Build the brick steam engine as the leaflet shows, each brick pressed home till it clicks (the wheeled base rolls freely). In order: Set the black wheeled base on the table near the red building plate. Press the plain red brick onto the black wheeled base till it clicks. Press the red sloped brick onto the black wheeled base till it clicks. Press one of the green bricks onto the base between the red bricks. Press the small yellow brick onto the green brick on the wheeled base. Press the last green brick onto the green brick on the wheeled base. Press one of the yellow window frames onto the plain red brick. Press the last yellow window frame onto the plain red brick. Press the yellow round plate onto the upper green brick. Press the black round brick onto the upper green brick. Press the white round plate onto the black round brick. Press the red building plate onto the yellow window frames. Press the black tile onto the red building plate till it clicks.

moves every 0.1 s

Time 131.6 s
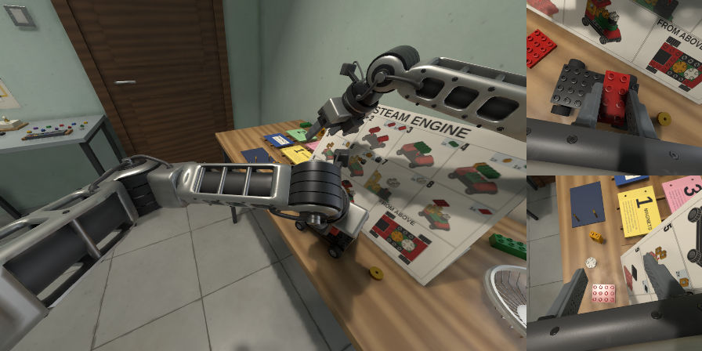C535 R539548370472577558590500543073e598521282 L543577317548575545568500427030e448548309

L516510492500504500500
L507511496500503500500
L503507498
hold
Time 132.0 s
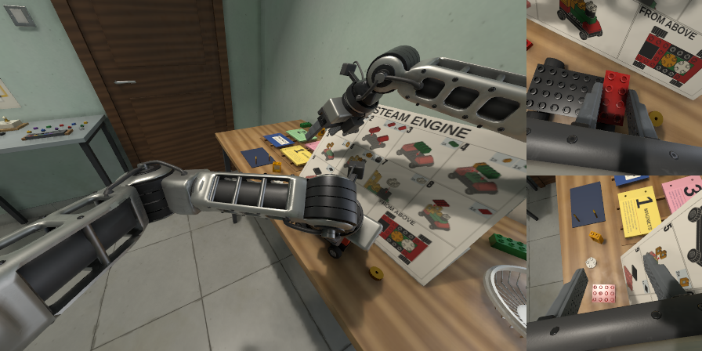C535 R539548370472577558590500543073e598521282 L548581315550575543565500424030e451550309

hold
hold
L499500500
L499501499
L499503499
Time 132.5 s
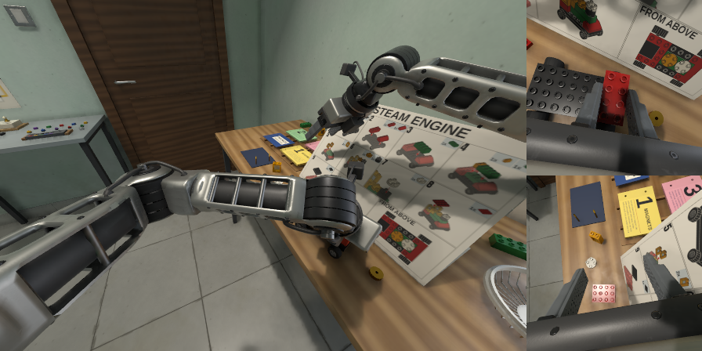C535 R539548370472576558590500543073e598521282 L548581314550576542565500424030e451550309

L500505500e499499500
L500505500
L500504500
L500508500499500501500
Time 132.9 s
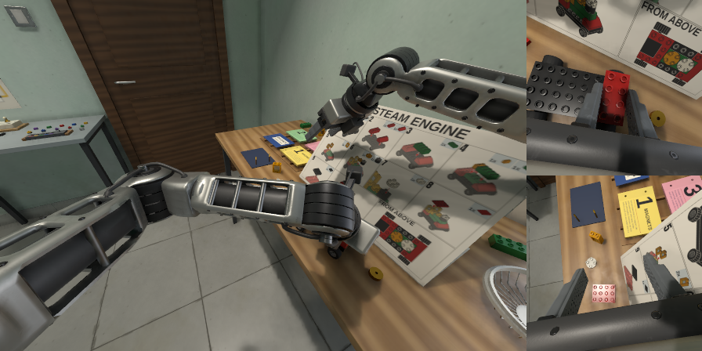C535 R539548370472576558590500543073e598521282 L548583315550575543565500424030e451550309

L500513500498500502500
L500516500
L499519501498500503500
hold
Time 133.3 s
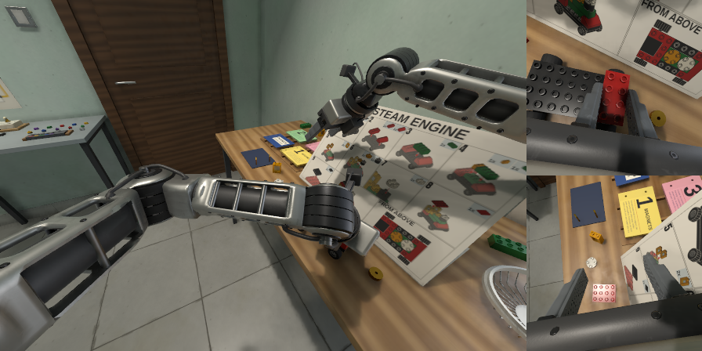C534 R539548370472576558590500543073e599521283 L548584315550575543564500424030e451551309

L499515501
L499509501498500502500
L499502501499500501500
L499500500500500500500
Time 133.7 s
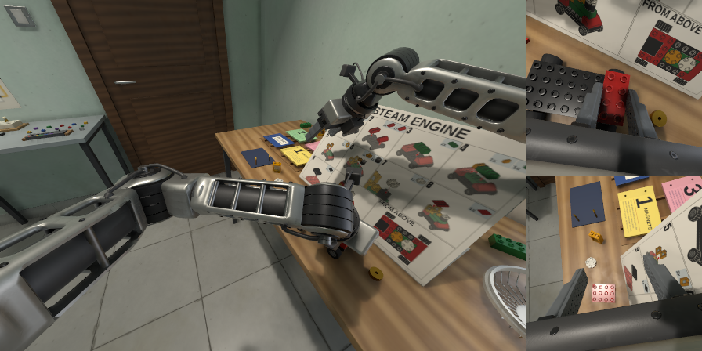C535 R539548370472577558590500543073e598521282 L548584315550575543564500424030e450551309

hold
R500499500
hold
hold
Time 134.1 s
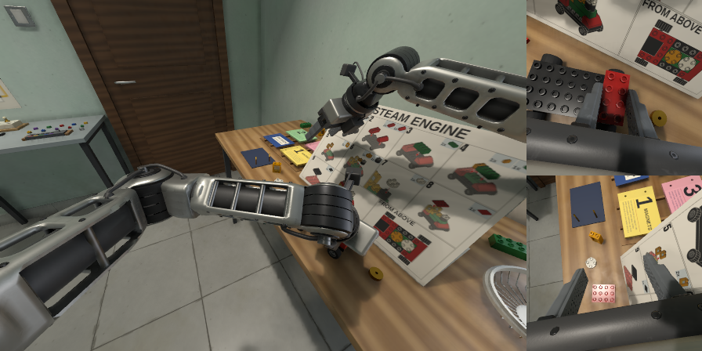C535 R539548370472576558590500543073e598521282 L548584314550575542564500423030e450551309

hold
hold
L500500499
hold
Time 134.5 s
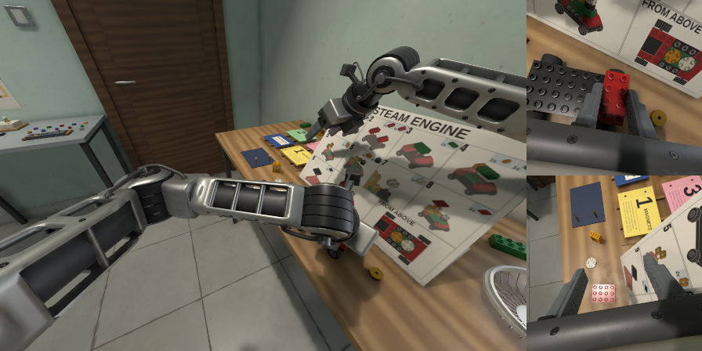C535 R539548370472576558590500543073e598521282 L548584314550575542564500423030e450551309

hold
hold
L500500500500499500511
hold
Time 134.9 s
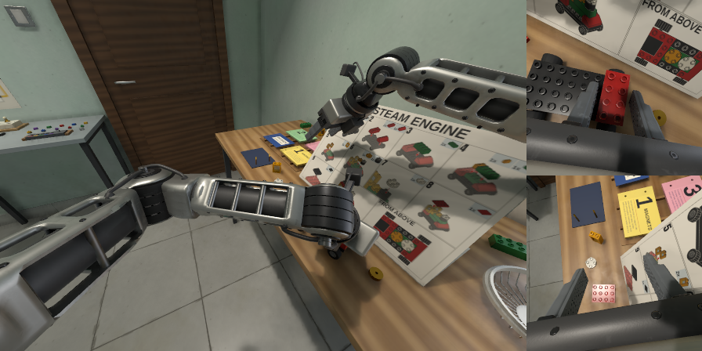C535 R539548370472576558590500543073e598521282 L548584314550575543565500424041e451551309

hold
hold
L500495500
L500487500
L498477501
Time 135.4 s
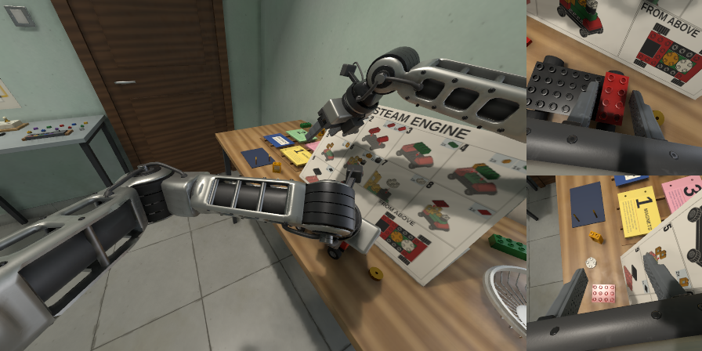C535 R539548370472576558590500543073e598521282 L548581314550575543565500424041e451550309

L494470503500498500500
L485467508499496501540
L475465513499494501540
R500497498500501500483 L468464517500493500533
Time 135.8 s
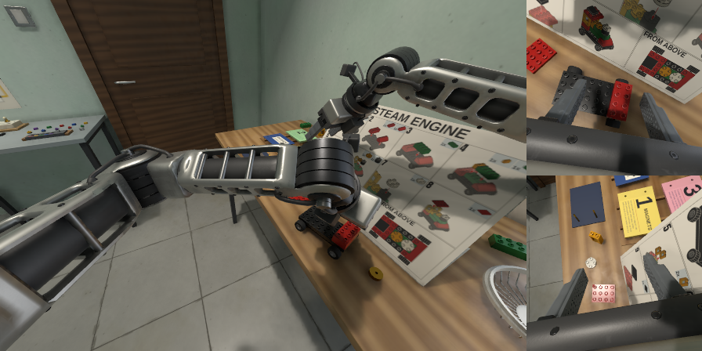C535 R539548370472576558590500543073e598521282 L541567317547576545569500428082e447542310

R501492493500503500500 L465465518500492500500
R502486487500505500500 L464466519500492501500
R503481482500506500500 L464467519500492501500
R503477477500508500500 L464468519500492500500
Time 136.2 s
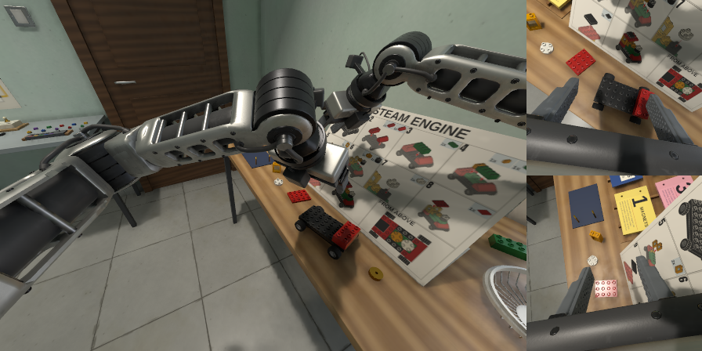C535 R540543364476576560593500537056e601518280 L526552326541576550577500436088e436535310

R504472473500509500500 L463468519499493500500
R505470470499510500500 L464469518499493500500
R505469469499511500500 L467472517500493500500
R504470471500510499500 L473477515500494501500
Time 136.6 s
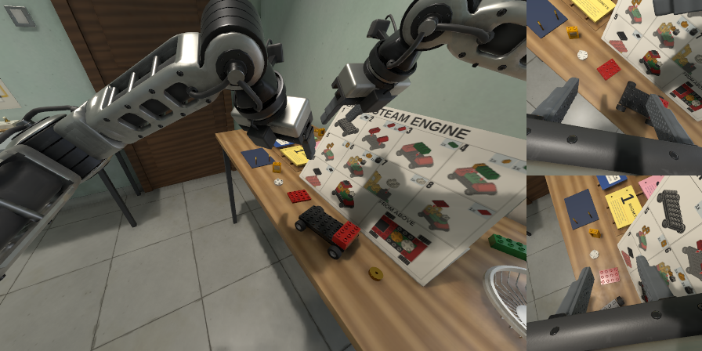C535 R542530352485577563597500523056e604511275 L511539333536576554583499445088e426529308

R504472473500509499500 L478481512500495501500
R504477477499508500500 L485487508500497500500
R503482482499506500500 L493495504
R502488488500504500500
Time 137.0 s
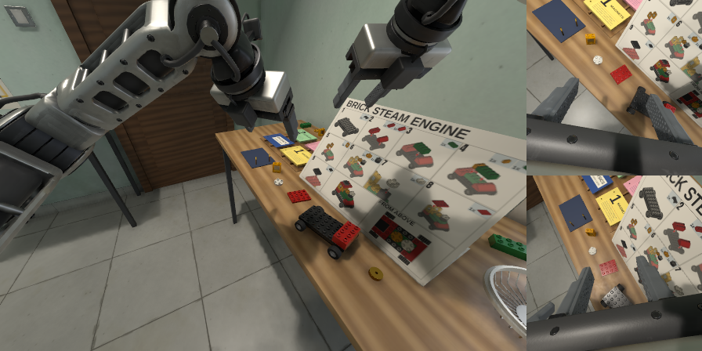C535 R544520342493577564599500511056e604505271 L504533337533577555586500449088e422526307

hold
R500499499
hold
hold
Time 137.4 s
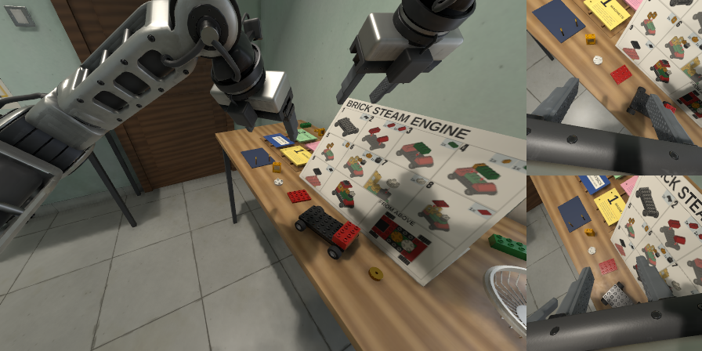C535 R544518340494577564600500509056e604504270 L504533337533577555586500449088e422526307

B499500499
B499500496
B500500492
B501500487
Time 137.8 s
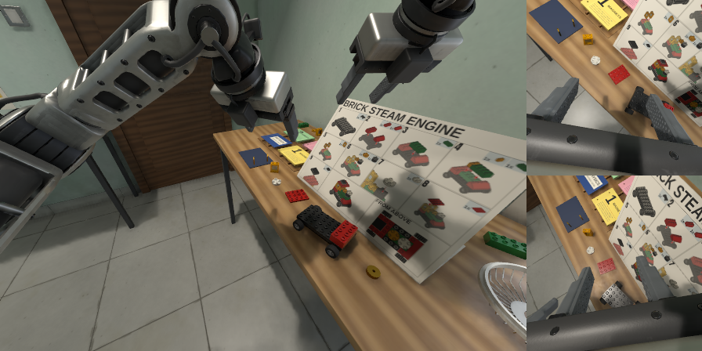C535 R544518340494577564600500509056e604504271 L504533337533576555586500449088e422526307

B500500482
B500500478
B500500474
B500500469
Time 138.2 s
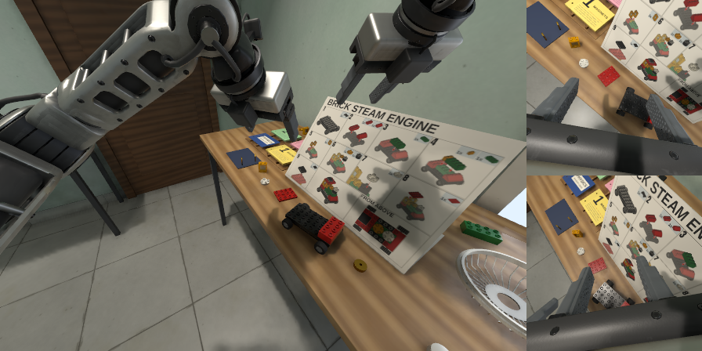C535 R544518340494577564600500509056e603504272 L504534337533577555586500449088e421526306

R501500500 B500500465
L501500499 B500500461
B500500457
B500500453
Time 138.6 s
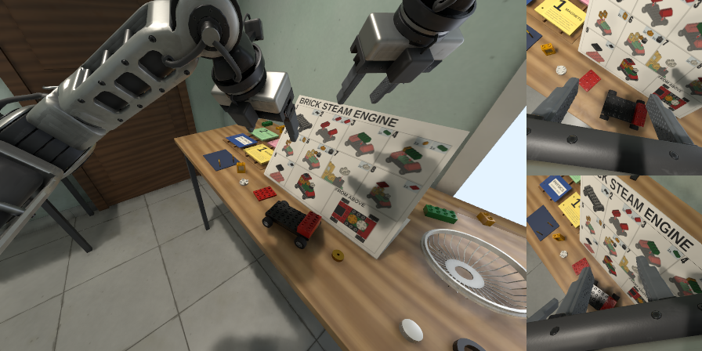C535 R544518340494577564600500509056e603504272 L504534337533577555586500449088e421526306

B500500450
B500500446
B500500443
B500500439
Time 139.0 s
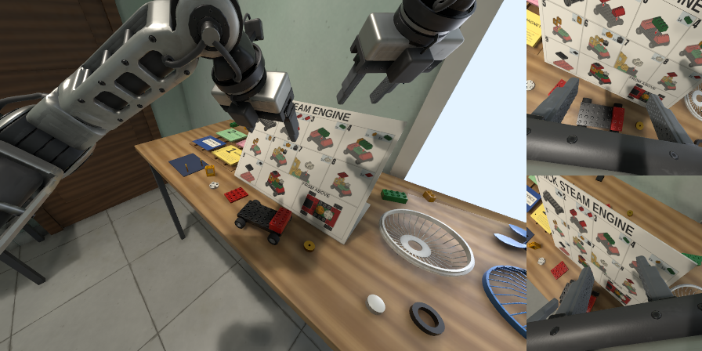C535 R544518340494577564600500509056e603504273 L504534337533577555586500449088e421526305

B500500436
R501500499 B500500433
B500500430
L501500500 B500500428
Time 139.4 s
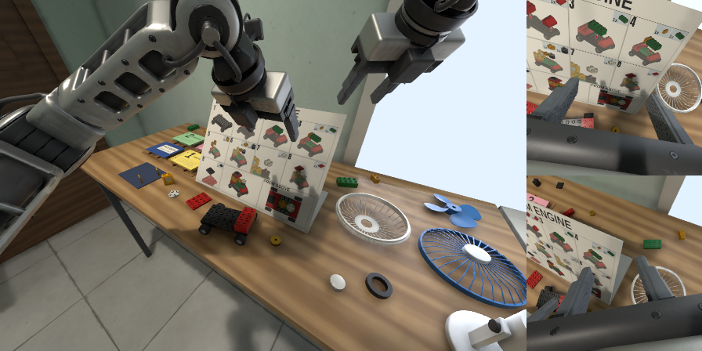C535 R544518340494577564600500509056e603504273 L504534337533577555586500449088e420526305

B500500425
B500500423
B500500421
B500500419
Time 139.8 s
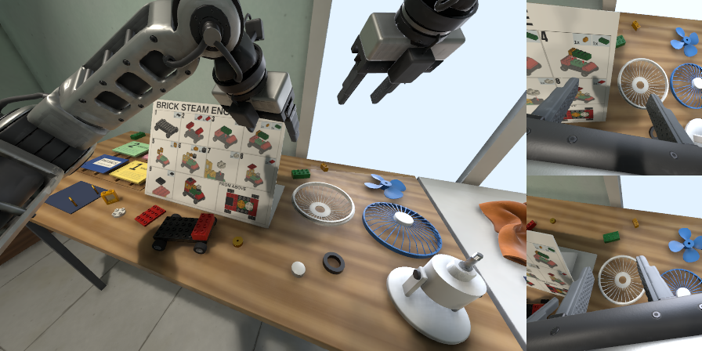C535 R544518340494577564600500510056e603504273 L504534337533577555586500449088e420526305

B500500417
B500500416
B500500415
B500500414
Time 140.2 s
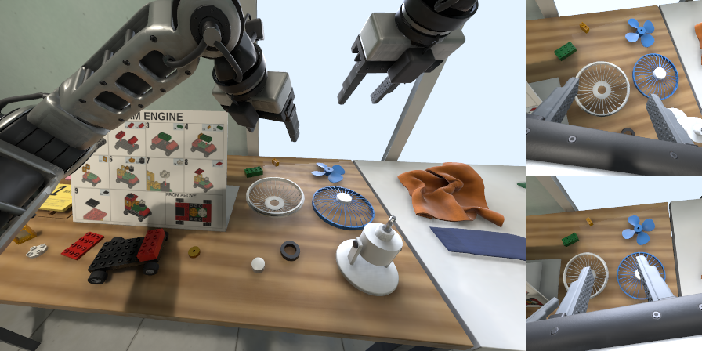C535 R544518340494577564600500510056e603504273 L504534337533577555586500449088e420526305

B500500414
B500500414
B500500413
B500500412
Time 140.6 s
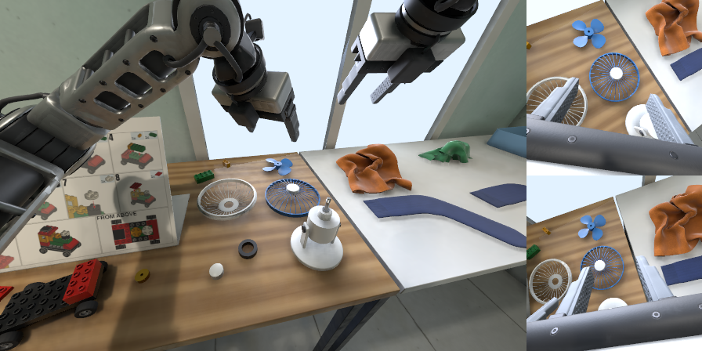C535 R544518340494577564600500510056e602504274 L504534337533577555586500449088e420526305

B500500413
B500500414
R500500500 B500500414
B500500415
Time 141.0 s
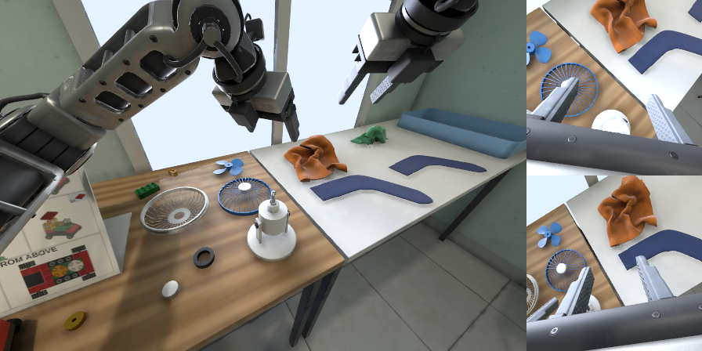C535 R544518340494577564600500509056e603504273 L504534337533577555586500449088e420526305

B500500417
B500500418
B500500419
B500500421
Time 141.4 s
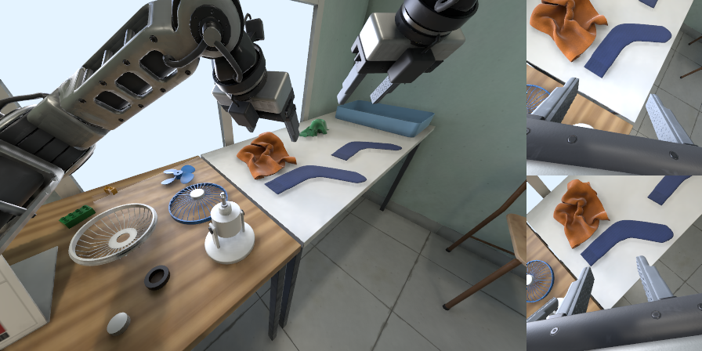C535 R544518340494577564600500510056e603504273 L504534337533577555586500449088e420526305

B500500424
B500500426
B500500428
B500500431
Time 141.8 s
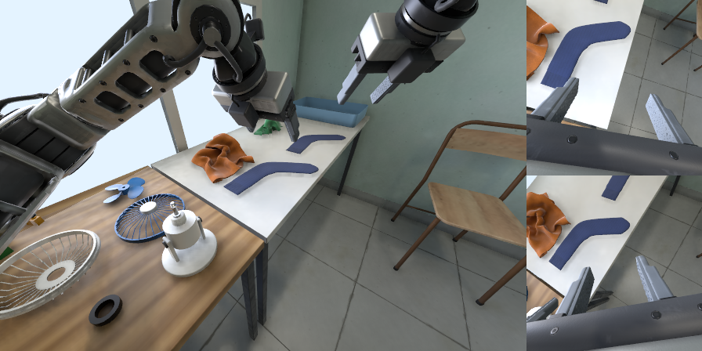C535 R544518340494577564600500510056e603504273 L504534337533577555586500449088e420526305

B500500434
B500500436
B500500439
B500500443
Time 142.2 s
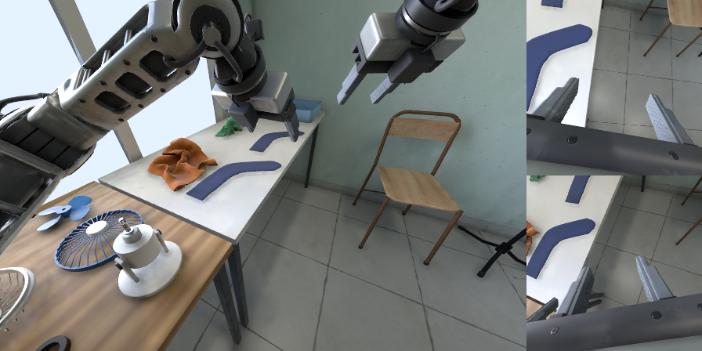C535 R544518340494577564600500510056e603504272 L504534337533577555586500449088e421526306

R499500500 L499499500 B500500447
B500500451
B500500454
B500500458
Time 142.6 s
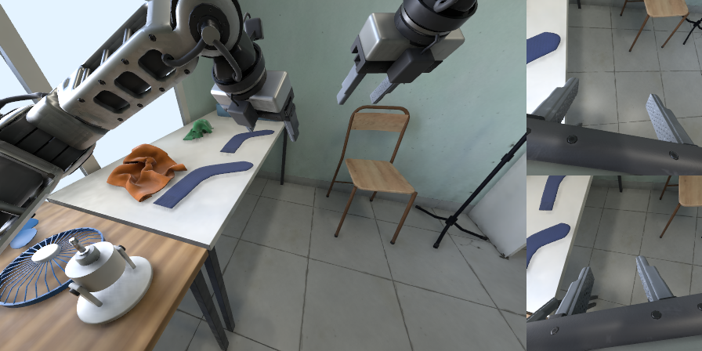C535 R544518340494577564600500509056e603504272 L504533337533577555586500449088e421526306

B500500462
B500500466
R499500501 B500500470
B500500475
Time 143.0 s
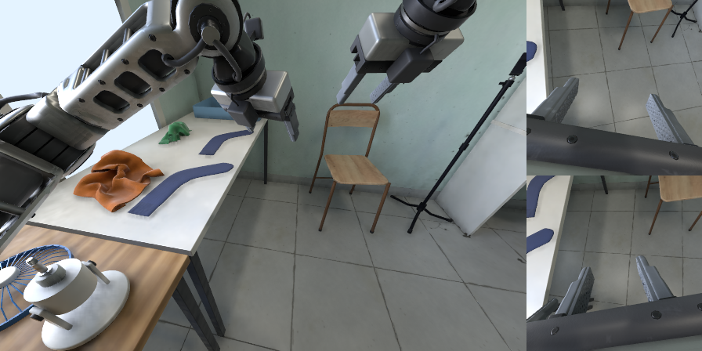C535 R544518340494576564600500509056e604504271 L504533337533577555586500449088e422526306

L499501500 B500500479
B500500483
L499500500 B500500488
B500500493
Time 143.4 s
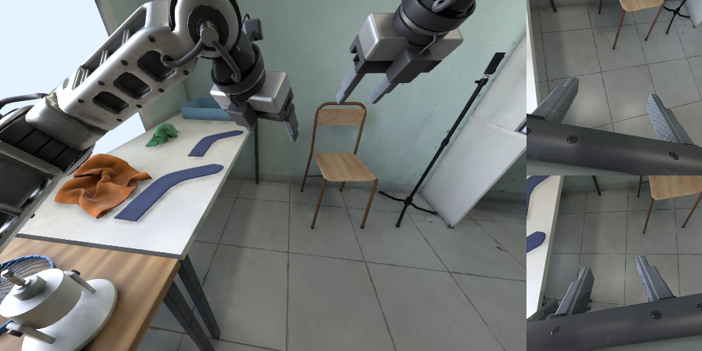C535 R544518340494577564600500509056e604504271 L504534337533577555586500449088e422526307

R499500500
B497500499
B491500500
B484500500
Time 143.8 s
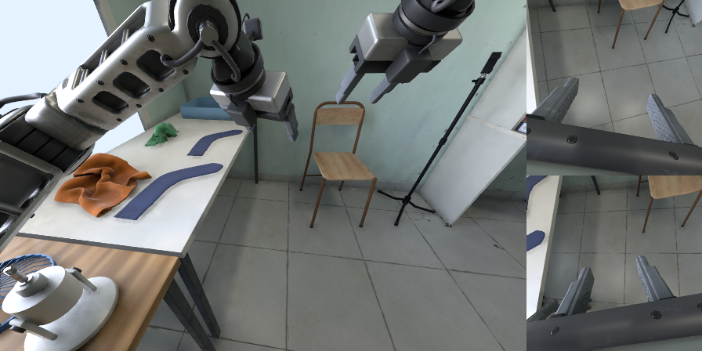C535 R544518340494577564600500509056e604504271 L504534337533577555586500449088e422526308

B477500500
B470500500
B464500500
B458500500
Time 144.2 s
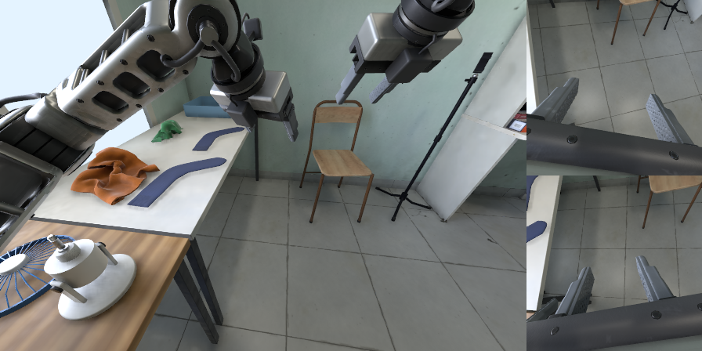C535 R544518340494577564600500509056e604504273 L504534337533577555586500449088e422526309

B452500500
B447500500
B443500500
B439500501
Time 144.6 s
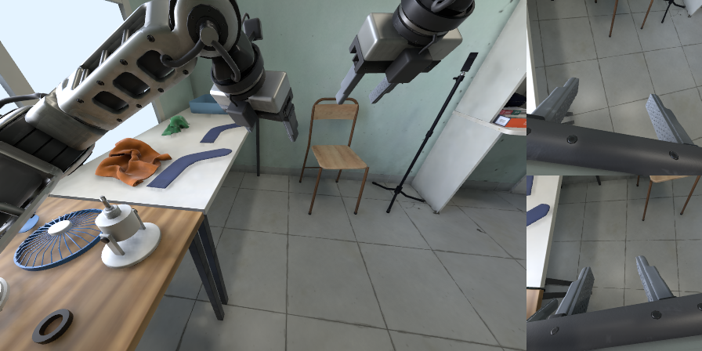C535 R544518340494577564600500509056e604504274 L504534337533577555586500449088e423526310

B436500501
B433500500
B430500500
B428500500
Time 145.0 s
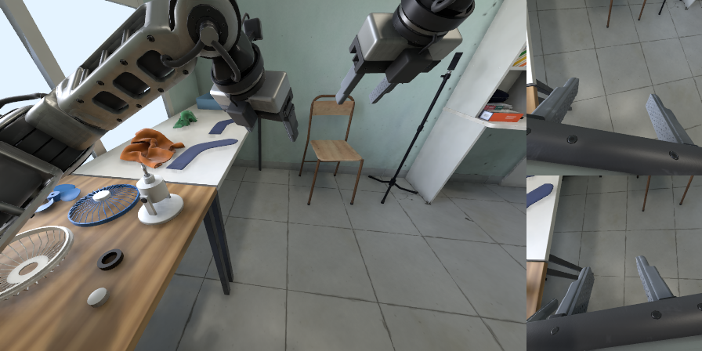C535 R544518340494577564600500509056e604504274 L504534337533577555586500449088e423526311

B428500500
B428500500
B428500501
B429500501
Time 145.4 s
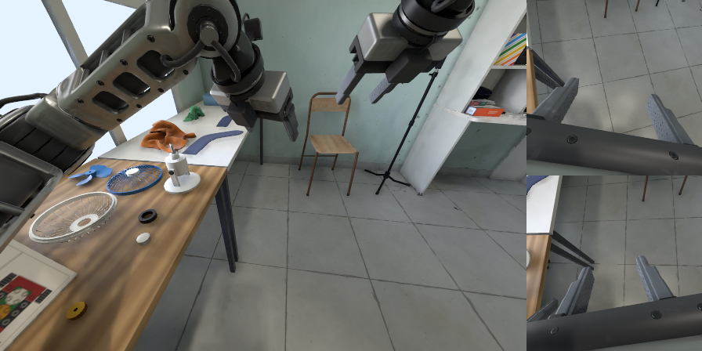C535 R544518340494577564600500509056e604504274 L504533337533576555586500449088e423526311

B431500500
B434500500
B437500500
B441500501
